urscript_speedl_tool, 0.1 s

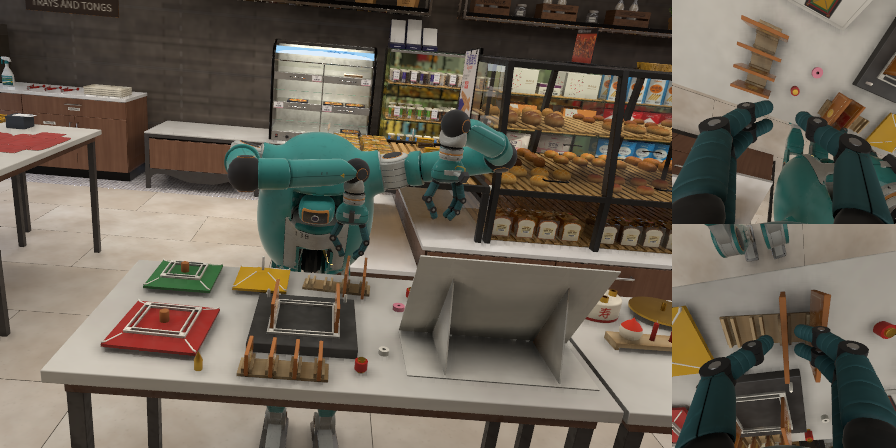R 84 573 1449, 0 100 0, 100 0 -9, 22, tips 0 -20 146, 12 19 147, -12 19 146. L 313 415 1379, 0 100 0, -95 0 -32, 24, tips 0 21 145, 12 -20 147, -12 -20 147. Base. Camera 678, 3 32 95, 100 -8 0

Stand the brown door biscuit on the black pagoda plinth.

speedl(in_tool([0.001, 0.009, 0.021, 0.00, 0.00, 0.00]), a=5) # right
rq_move(220) # right
set_thumb([0.000, 0.051, 0.000]) # right
set_index([0.000, -0.053, 0.000]) # right
set_middle([0.000, -0.031, 0.010]) # right
speedl(in_tool([0.000, 0.000, 0.000, 0.00, 0.00, 0.00]), a=5) # left
rq_move(205) # left
set_thumb([0.000, 0.000, 0.000]) # left
set_index([0.000, 0.000, 0.000]) # left
set_middle([0.000, 0.000, 0.000]) # left
set_base([0.000, 0.000, 0.00])
